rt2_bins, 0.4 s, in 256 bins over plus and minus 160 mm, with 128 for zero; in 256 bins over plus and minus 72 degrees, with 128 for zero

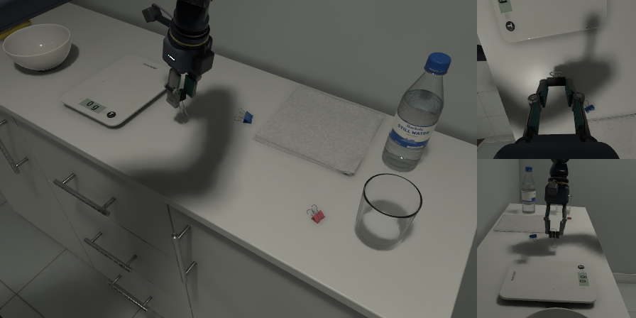R 449 232 875, -17 21 -96, 78 62 -1, 31. Camera 435 -396 1329, 13 68 -72, 98 -20 -1

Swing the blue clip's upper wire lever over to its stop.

0 121 138 115 78 92 137 187
